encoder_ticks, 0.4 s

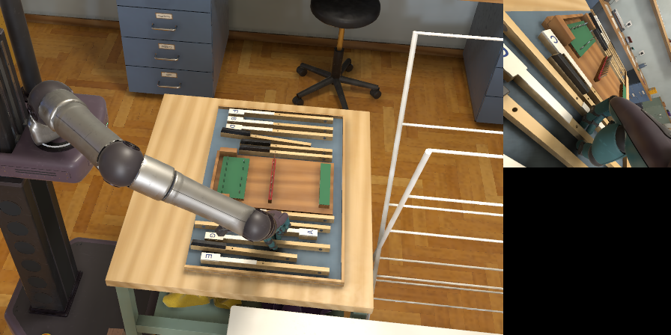R joints 44 80 45 62 -6 50 -124, 651 -108 27, 30 0 -95, -1 100 0, 16, tips 15 31 124, 24 62 126, 6 62 125, -10 40 66, -21 39 59. Torso joints 723. Base. Camera 685 -1218 1456, -6 69 -72, 99 11 2
2551,2962,2563,2754,1977,2622,642,16,15,31,124,24,62,126,6,62,125,-10,40,66,-21,39,59,723,0,0,2048

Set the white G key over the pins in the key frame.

2550,2961,2563,2754,1977,2621,642,0,16,38,123,24,54,125,6,57,125,-10,40,66,-21,39,59,723,0,0,2048
